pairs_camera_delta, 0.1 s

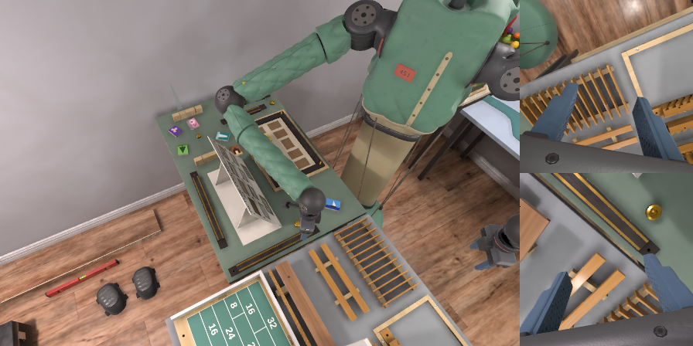R 168 205 1154, 0 55 83, 13 -83 55, 74. L 682 262 954, -1 55 83, -16 82 -55, 58. Base. Camera 1267, 1 -56 -83

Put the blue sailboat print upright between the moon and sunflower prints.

R: position x=+0 y=+0 z=+0 rotation rx=-0.1 ry=+0.0 rz=+0.0 | L: position x=+0 y=+0 z=+0 | base forward=+6 left=-1 turn_left=+4.0
